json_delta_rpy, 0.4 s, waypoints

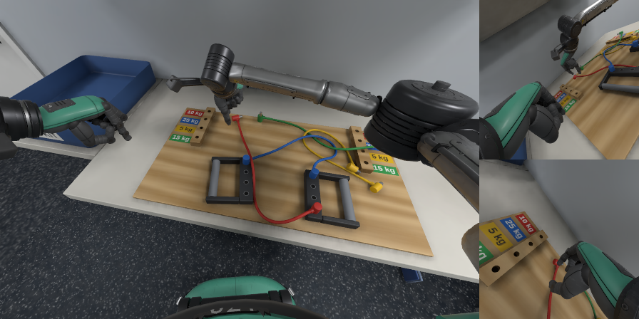R 594 -4 72, -1 -14 -99, 100 -2 0, 21, tips 15 21 124, 15 72 125, 6 43 74, -10 40 66, -22 39 59. L 449 232 139, 21 -29 -93, -73 59 -35, 0, tips 21 -44 80, 18 -47 124, 6 -44 74, -10 -40 67, -23 -39 60. Base. Camera 135 -5 437, 61 -5 -79, -7 -100 1

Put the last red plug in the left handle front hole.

{"right": {"position": {"x": 28.5, "y": -7.1, "z": -13.9}, "rotation": {"roll": -20.5, "pitch": 0.6, "yaw": 16.6}, "thumb": {"thumb_x": 0.2, "thumb_y": -0.7, "thumb_z": 0.2}, "index": {"index_x": -0.3, "index_y": 0.0, "index_z": 0.0}, "middle": {"middle_x": -0.1, "middle_y": 0.0, "middle_z": 0.1}, "ring": {"ring_x": 0.0, "ring_y": 0.0, "ring_z": 0.1}, "little": {"little_x": 0.2, "little_y": 0.0, "little_z": 0.1}}, "left": {"position": {"x": 0.0, "y": 0.0, "z": -0.1}, "thumb": {"thumb_x": 0.5, "thumb_y": 0.1, "thumb_z": 0.5}, "index": {"index_x": -0.2, "index_y": -0.6, "index_z": -0.2}, "middle": {"middle_x": 0.0, "middle_y": 0.0, "middle_z": -0.1}, "ring": {"ring_x": 0.0, "ring_y": 0.7, "ring_z": 0.3}, "little": {"little_x": 0.0, "little_y": 0.0, "little_z": -0.1}}, "base": {"forward": 0.1, "left": 0.0, "turn_left": 0.0}}
